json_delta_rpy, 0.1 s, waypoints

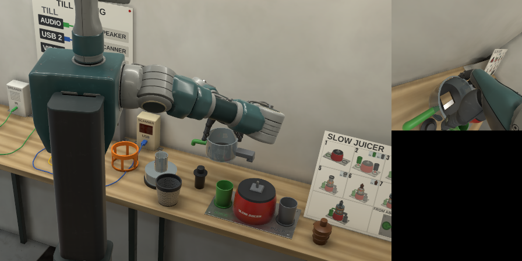R 464 -358 960, 2 -1 -100, 29 -96 1, 96, tips 16 -12 123, 22 109 123, 4 109 124, -13 105 121, -28 101 104. Base. Camera -1188 -296 1989, 85 1 -52, 5 -100 6

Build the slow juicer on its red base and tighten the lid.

{"arm": {"position": {"x": -76.8, "y": -64.1, "z": 20.0}, "rotation": {"roll": 0.6, "pitch": 0.7, "yaw": 0.2}, "grip": 0.94, "thumb": {"thumb_x": -5.0, "thumb_y": 39.0, "thumb_z": 2.0}, "index": {"index_x": -1.3, "index_y": -25.1, "index_z": 5.5}, "middle": {"middle_x": 0.6, "middle_y": -16.8, "middle_z": 1.3}, "ring": {"ring_x": 1.2, "ring_y": -10.3, "ring_z": 1.7}, "little": {"little_x": -0.2, "little_y": 1.6, "little_z": -0.3}}, "base": {"forward": 0.2, "left": 0.4, "turn_left": 0.0}}
